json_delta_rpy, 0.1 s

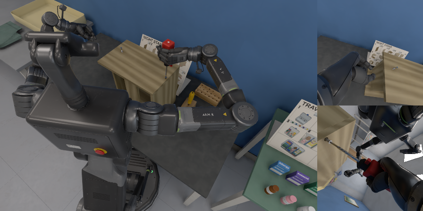R 389 -204 493, 60 80 -7, -80 60 -4, 0, tips 15 37 120, 20 54 123, 4 43 118, -11 46 119, -28 72 109. L 550 214 402, -25 -77 -59, -96 13 25, 5, tips 15 -33 125, 16 -62 126, 7 -44 74, -9 -40 66, -22 -39 59. Base. Camera -297 -298 1050, 56 8 -83, 15 -99 0

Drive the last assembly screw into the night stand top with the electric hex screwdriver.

{"right": {"position": {"x": -0.4, "y": -0.2, "z": -0.4}}, "left": {"grip": 0.06}}
